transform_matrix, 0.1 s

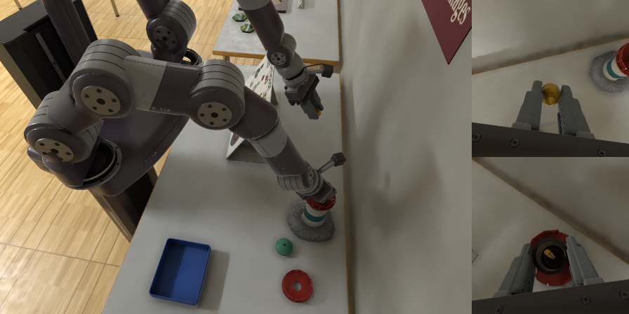R 538 89 205, 33 53 -78, 85 -53 0, 43. L 451 274 302, 51 11 -85, -15 -97 -21, 24. Base. Camera 501 -413 917, -26 56 -78, 92 39 -3
right matrix: 0.411 0.850 0.330 0.538 0.667 -0.527 0.527 0.089 0.622 0.004 -0.783 0.205; gripper: 0.043
left matrix: 0.845 -0.149 0.514 0.451 -0.237 -0.965 0.110 0.274 0.480 -0.215 -0.851 0.302; gripper: 0.024
base: 0.000 0.000 0.000

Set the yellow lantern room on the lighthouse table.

right matrix: 0.411 0.851 0.328 0.537 0.668 -0.526 0.526 0.088 0.620 0.003 -0.785 0.234; gripper: 0.037
left matrix: 0.844 -0.148 0.516 0.450 -0.237 -0.965 0.111 0.274 0.481 -0.216 -0.850 0.302; gripper: 0.015
